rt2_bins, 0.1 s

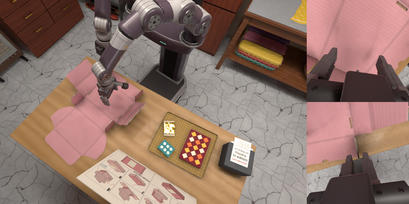R 413 -118 901, 23 0 -97, -2 -100 -1, 22. L 539 26 867, 3 -4 -100, -95 -31 -1, 87. Base. Camera 724 433 1656, -34 -24 -91, -61 79 1

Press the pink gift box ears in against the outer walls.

0 128 128 128 128 128 128 195 128 128 122 131 128 105 19 128 128 128
